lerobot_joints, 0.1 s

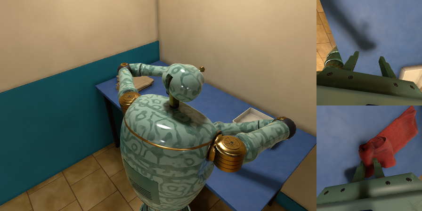R joints 95 26 -122 122 83 -94 80, 392 -145 819, 26 -20 -94, 77 -55 33, 24. L joints 104 56 -92 123 124 -105 -19, 425 222 1002, 8 -5 -100, 87 -49 9, 60. Torso joints 305. Base. Camera -451 -370 1778, 61 52 -61, 63 -78 -4
{"right_j1.pos": 95.4, "right_j2.pos": 26.2, "right_j3.pos": -122.3, "right_j4.pos": 122.1, "right_j5.pos": 83.5, "right_j6.pos": -94.2, "right_j7.pos": 80.1, "right_grip.pos": 22, "left_j1.pos": 104.3, "left_j2.pos": 56.2, "left_j3.pos": -91.8, "left_j4.pos": 123.3, "left_j5.pos": 124.3, "left_j6.pos": -104.8, "left_j7.pos": -19.2, "left_grip.pos": 54, "t1.pos": 305.2, "forward.pos": 0.0, "left.pos": 0.0, "turn_left.pos": 0.0}

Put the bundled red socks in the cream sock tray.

{"right_j1.pos": 95.4, "right_j2.pos": 25.1, "right_j3.pos": -123.1, "right_j4.pos": 122.1, "right_j5.pos": 83.0, "right_j6.pos": -95.7, "right_j7.pos": 82.5, "right_grip.pos": 19, "left_j1.pos": 104.3, "left_j2.pos": 56.2, "left_j3.pos": -91.8, "left_j4.pos": 123.3, "left_j5.pos": 124.4, "left_j6.pos": -104.8, "left_j7.pos": -19.3, "left_grip.pos": 54, "t1.pos": 305.1, "forward.pos": 0.0, "left.pos": 0.0, "turn_left.pos": 0.0}
